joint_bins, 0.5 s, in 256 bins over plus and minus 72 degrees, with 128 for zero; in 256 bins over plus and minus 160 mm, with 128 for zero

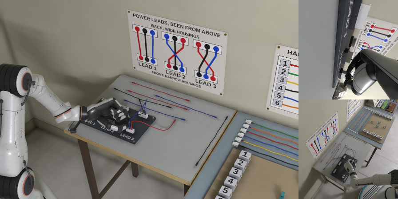R joints -37 23 129 -127 77 56, 598 80 827, 37 -86 -36, 93 37 6, 0, tips 23 57 155, 27 73 157, 10 64 88, -15 61 79, -32 60 72. Torso joints 380. Base. Camera -66 -1007 2030, 45 62 -64, 78 -62 -6

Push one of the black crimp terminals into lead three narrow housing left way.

128 127 128 129 128 127 1 127 116 131 126 141 132 128 127 130 127 127 130 128 127 129 128 128 128 128
